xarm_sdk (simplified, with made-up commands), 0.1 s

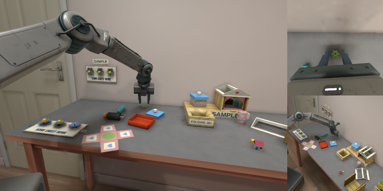R 635 -481 40, 39 -12 -91, -30 -95 0, 39. Base. Camera -142 -286 294, 94 -23 -26, -23 -97 2
arm.set_servo_cartesian([634.9, -481.1, 40.0, 180.0, -24.1, -17.4])
arm.set_gripper_position(300)
base.move(0.0, 0.0, 0.0)

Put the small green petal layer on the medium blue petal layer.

arm.set_servo_cartesian([634.2, -480.5, 33.9, 180.0, -24.0, -17.9])
